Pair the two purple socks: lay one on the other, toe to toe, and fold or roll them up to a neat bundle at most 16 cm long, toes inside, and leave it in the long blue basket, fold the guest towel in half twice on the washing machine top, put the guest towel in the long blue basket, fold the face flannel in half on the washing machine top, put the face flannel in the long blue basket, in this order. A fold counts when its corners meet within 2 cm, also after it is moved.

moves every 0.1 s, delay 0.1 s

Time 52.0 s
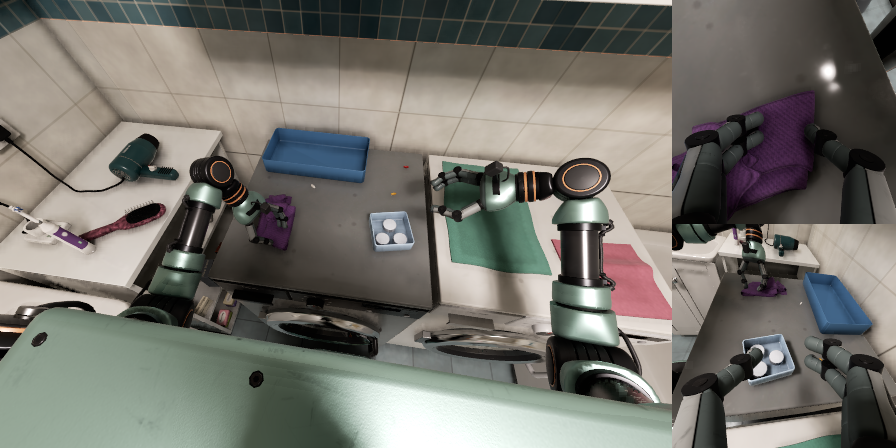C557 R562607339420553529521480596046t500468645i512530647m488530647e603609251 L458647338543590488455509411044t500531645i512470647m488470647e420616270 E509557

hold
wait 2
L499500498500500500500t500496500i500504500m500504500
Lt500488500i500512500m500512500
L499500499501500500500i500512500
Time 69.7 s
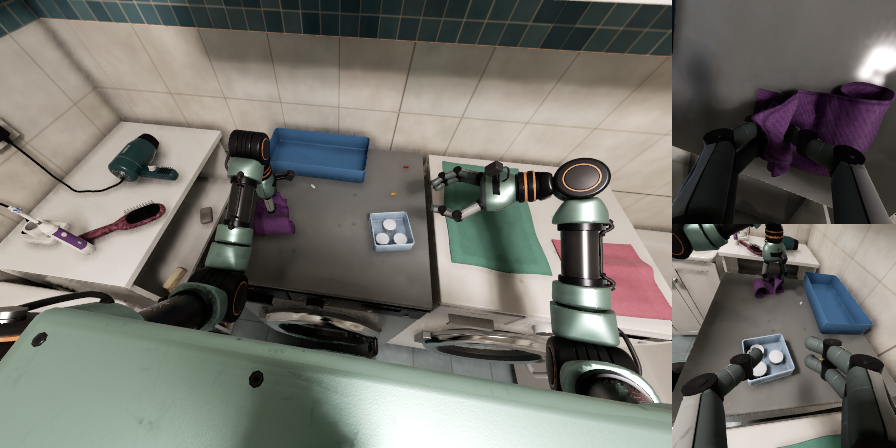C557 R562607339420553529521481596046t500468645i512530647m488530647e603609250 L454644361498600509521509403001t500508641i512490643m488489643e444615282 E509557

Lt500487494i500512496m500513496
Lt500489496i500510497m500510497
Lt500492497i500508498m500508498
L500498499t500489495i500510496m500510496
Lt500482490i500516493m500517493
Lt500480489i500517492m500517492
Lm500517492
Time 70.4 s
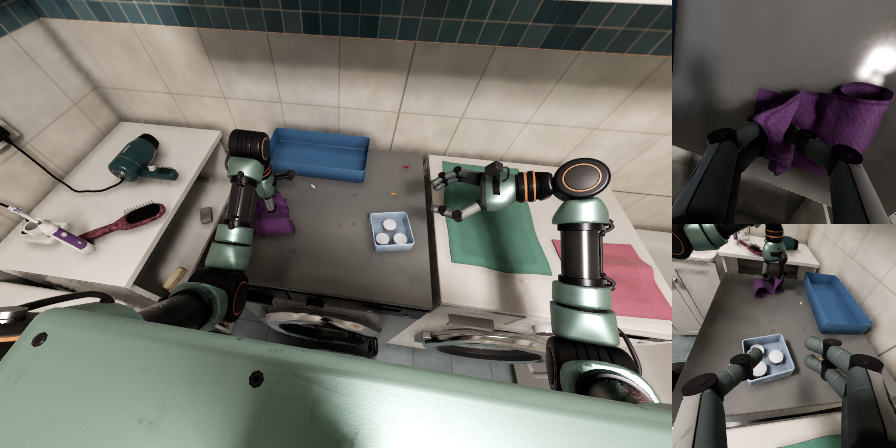C557 R562607339420553529521481596046t500468645i512530647m488530647e603609250 L454644361498600509521509403000t500508642i512491645m488490645e444614282 E509557

Lm500517492
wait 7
L500491496505500499500
L500484492509501498500
L499480489510502496500i500517492
L498479487509502495500m500518492
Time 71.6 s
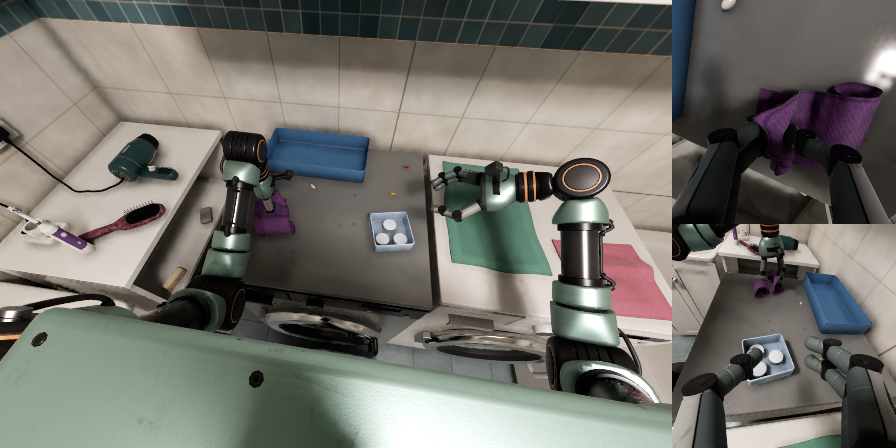C557 R562607339420553529521481596046t500468645i512531647m488530647e603609250 L454640359501599517520517403000t500508642i512490645m488490645e443616279 E509557

L497479484509504493500
L496480482510506492500
L495480480510507491500t500480489
L495482480509507492500m500518491
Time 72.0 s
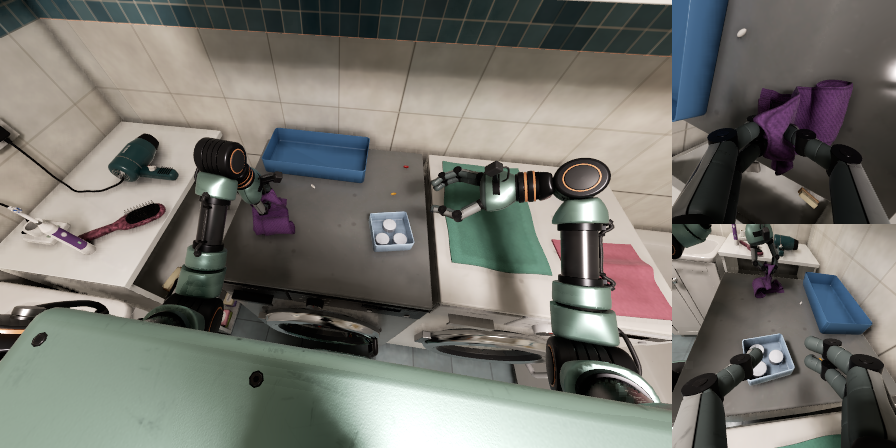C557 R562607339420553529521481596046t500468645i512530647m488530647e603609250 L453631353512594531516529406000t500508642i512490645m488490645e433619271 E509557

L497489486505505494500
L500496495i500518492
hold
hold
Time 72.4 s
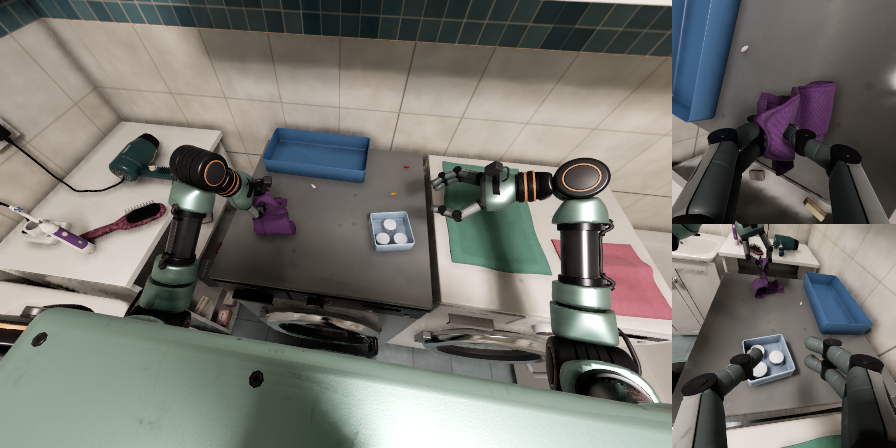C557 R562607339420553529521480596046t500468645i512530647m488530647e603609251 L453627349520591536513534407000t500507642i512490645m488490645e420617265 E509557

Li500518491
hold
hold
L499499499
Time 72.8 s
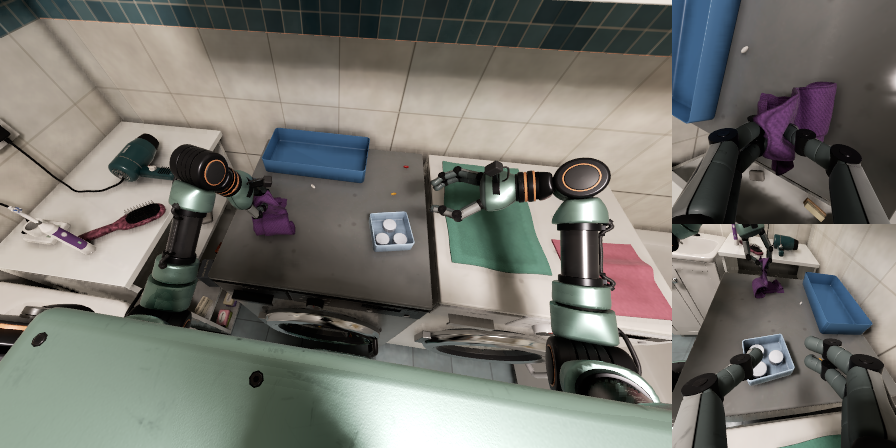C557 R562607339420553529521481596046t500468645i512531647m488530647e603609251 L453627349520591536513534407000t500508642i512491645m488490645e419617265 E509557

hold
L502488499502500499500
L506469499503500496500
L510454499504499493500
L511450499504499492500
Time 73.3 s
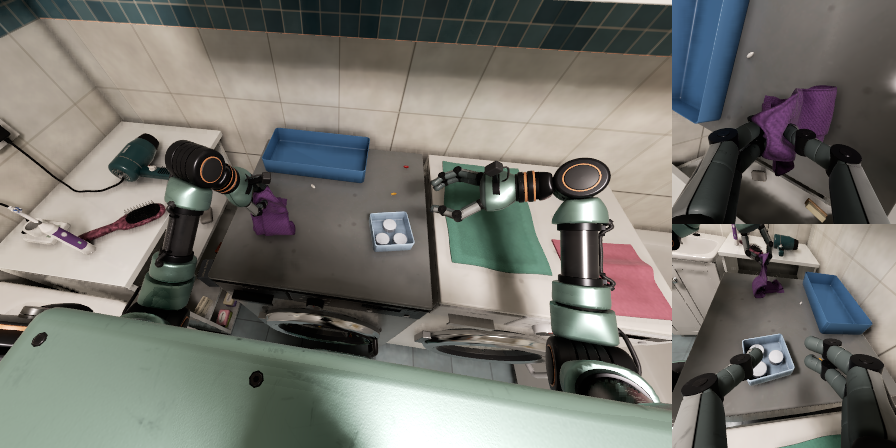C557 R562607339420553529521481596046t500468645i512530647m488530647e603609250 L454622349522590538514535408000t500508642i512491645m488490645e418616267 E509557

L511450499504500492500
L511450499504500492500
L511449498505500492500
L511449498505500492500t500480488
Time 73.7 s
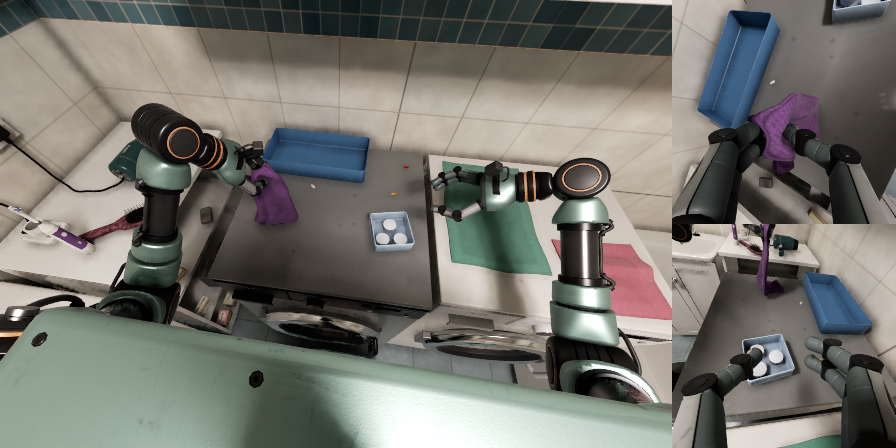C557 R562607339420553529521481596046t500468645i512531647m488530647e603609250 L459601349532584543519539410000t500507642i512491645m488490645e414610278 E509557

L510465490502502494500m500519491
L509489477498505497500
L507511469495507500500t500481489
L505520467494508501500
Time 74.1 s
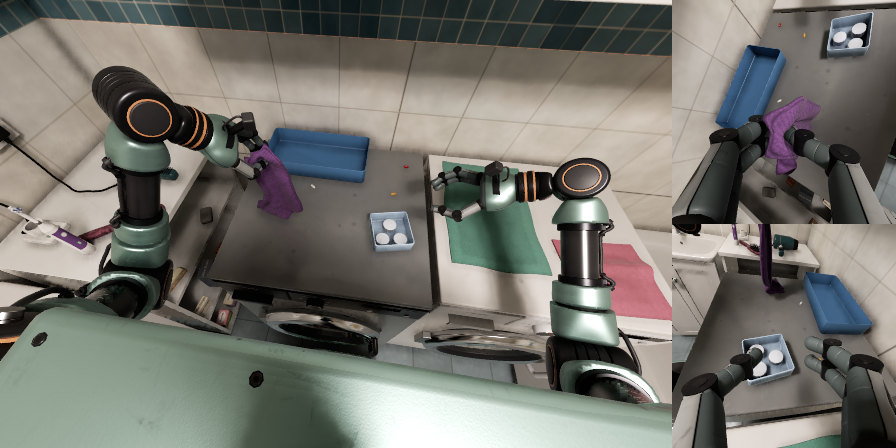C557 R562607339420553529521481596046t500468645i512530647m488530647e603609250 L464587345540580544519540410000t500506642i512492644m488492645e411605284 E509557

L503524466494511503500
L500525467494514504500i500517492
L496524470495516505500
L493522472497517506500
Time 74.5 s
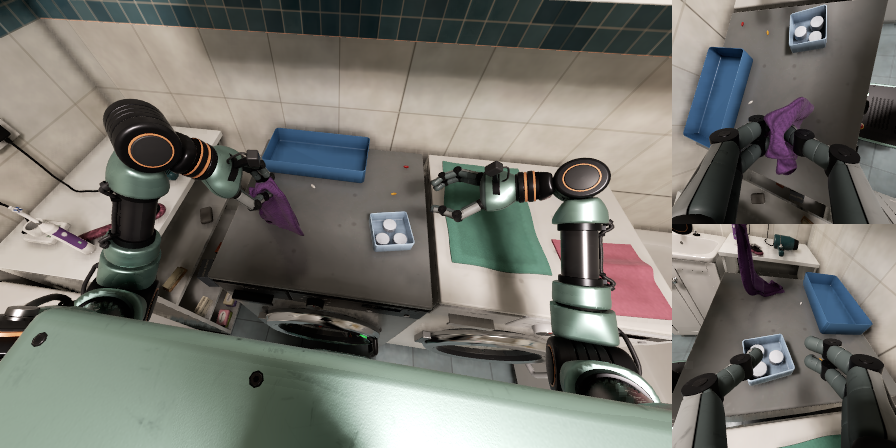C557 R562607339420553529521481596046t500468645i512530647m488530647e603609250 L466597331542585531504533406000t500506642i512492644m488492645e405607275 E509557

L491521474497518506500
L489521476497518506500
L486521479497518506500
L483521481497518506500
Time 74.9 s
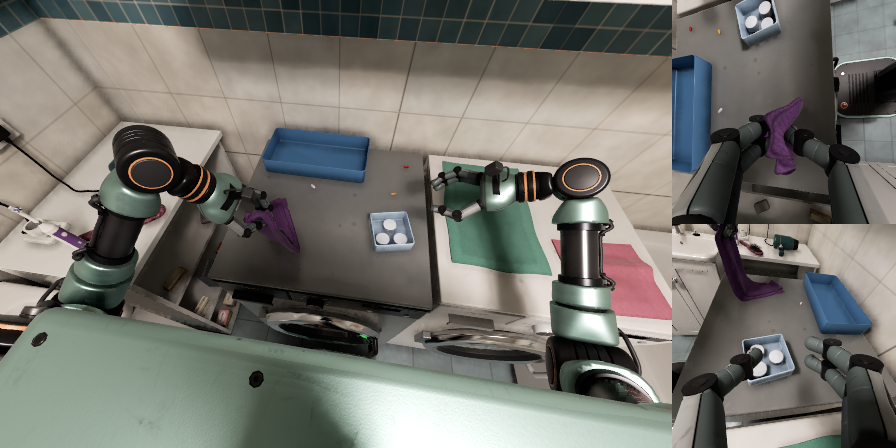C557 R562607339420553529521481596046t500468645i512531647m488530647e603609251 L462606320541590516477527407000t500506642i512493645m488492645e394603266 E509557

L479521483497517507500
L476521485497517507500
L475521485496516507500
L475522484496516508500
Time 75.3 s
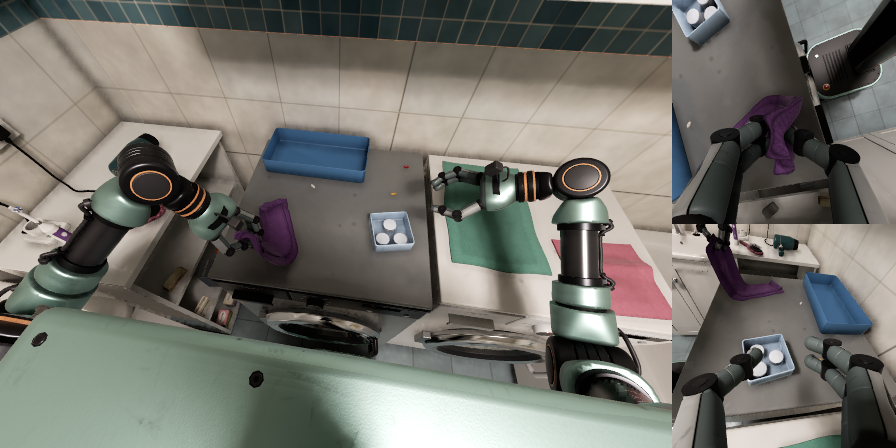C557 R562607339420553529521481596046t500468645i512530647m488530647e603609251 L454616312534594502451520415000t500506642i512493645m488492645e383594259 E509557

L475523484496514509500
L476524484495511509500
L477525483494509509500
L477526482494507510500
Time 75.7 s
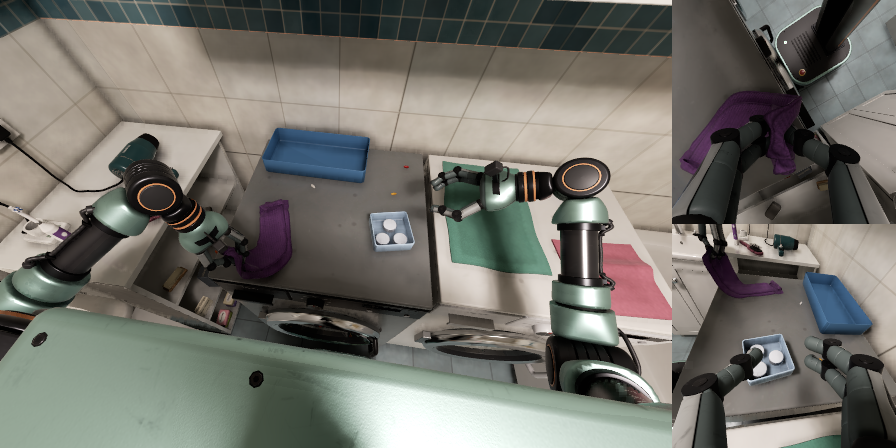C557 R562607339420553529521481596046t500468645i512530647m488530647e603609251 L443626306522597490433507426000t500506642i512493644m488492645e379589254 E509557

L477526481494506510500
L478526481494505510500
L483520486495504507500
L491509492497502504500
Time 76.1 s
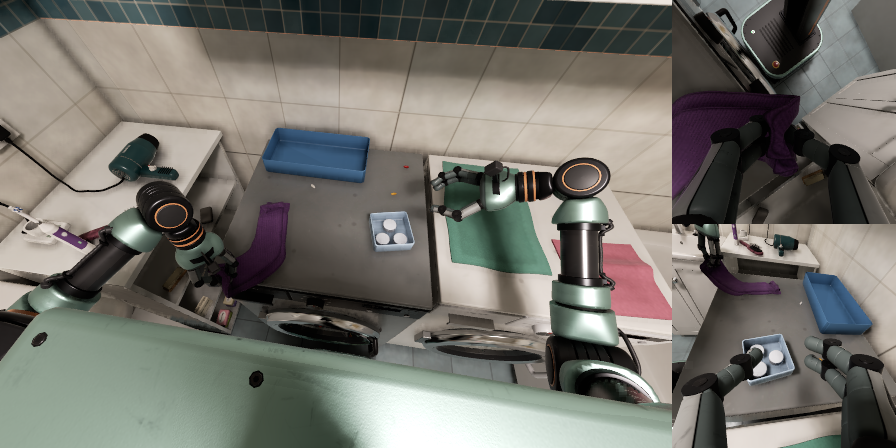C557 R562607339420553529521481596046t500468645i512530647m488530647e603609251 L433638298507598480426491433000t500506642i512493644m488492645e382595247 E509557

hold
hold
L501499500
hold
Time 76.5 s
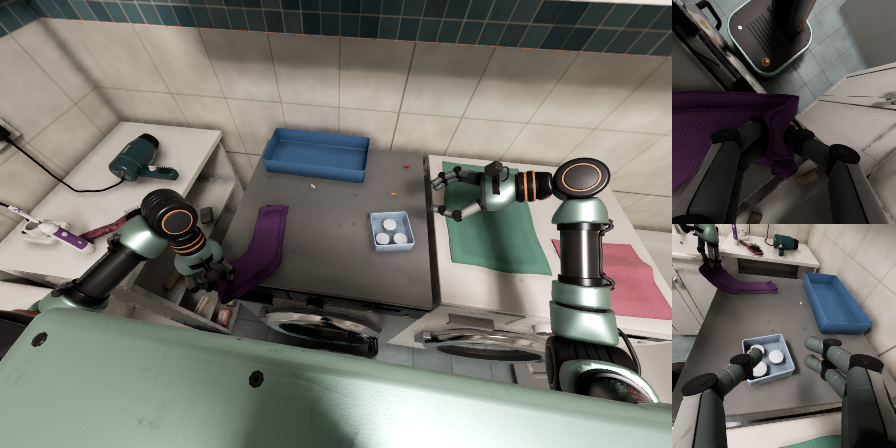C557 R562607339420553529521481596046t500468645i512530647m488530647e603609251 L431640296503597477425487435000t500506642i512493644m488492645e384597246 E509557

L500499499
hold
L504493503502498498500
L511484511504495495500
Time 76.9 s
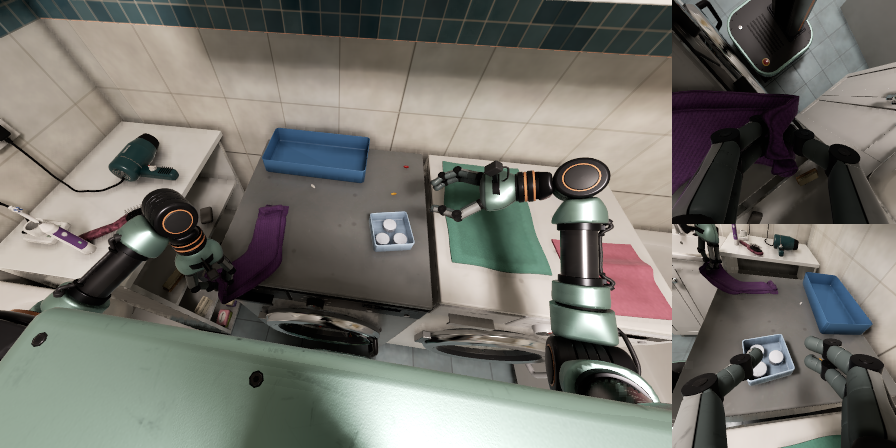C557 R562607339420553529521481596046t500468645i512531647m488530647e603609251 L431640296503597477426487435000t500506642i512493644m488492645e384597246 E509557

L517477518506493494500
L520475520506491493500
L521477521506489493500
L520481523506488493500
